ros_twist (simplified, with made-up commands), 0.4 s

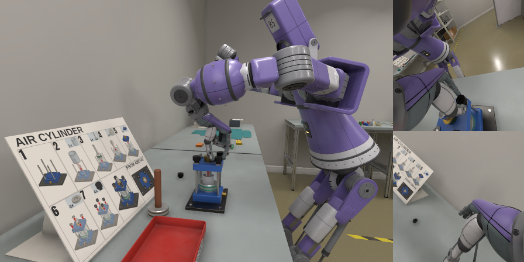R 496 -81 339, 0 0 -100, 100 0 0, 96, tips 15 -12 123, 21 106 124, 4 106 125, -13 107 122. L 454 323 162, 1 1 -100, 93 36 1, 13, tips 16 -27 124, 15 -67 126, 7 -45 63, -10 -43 56. Base. Camera 504 1025 350, 2 -99 -16, -100 -2 0

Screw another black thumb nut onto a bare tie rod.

right_twist: {linear: {x: 0.000, y: 0.000, z: 0.000}, angular: {x: 0.00, y: 0.00, z: 0.00}}
right_gripper: {position: 0.096}
right_thumb: {thumb_x: 0.000, thumb_y: 0.000, thumb_z: 0.000}
right_index: {index_x: 0.000, index_y: 0.000, index_z: 0.000}
right_middle: {middle_x: 0.000, middle_y: 0.000, middle_z: 0.000}
right_ring: {ring_x: 0.000, ring_y: 0.000, ring_z: 0.000}
left_twist: {linear: {x: 0.001, y: 0.001, z: 0.005}, angular: {x: 0.00, y: -0.01, z: 2.16}}
left_gripper: {position: 0.017}
left_thumb: {thumb_x: 0.000, thumb_y: 0.003, thumb_z: 0.000}
left_index: {index_x: 0.000, index_y: -0.003, index_z: 0.000}
left_middle: {middle_x: 0.000, middle_y: 0.004, middle_z: 0.022}
left_ring: {ring_x: 0.000, ring_y: 0.009, ring_z: 0.019}
cmd_vel: {linear: {x: 0.000, y: 0.000}, angular: {z: 0.000}}
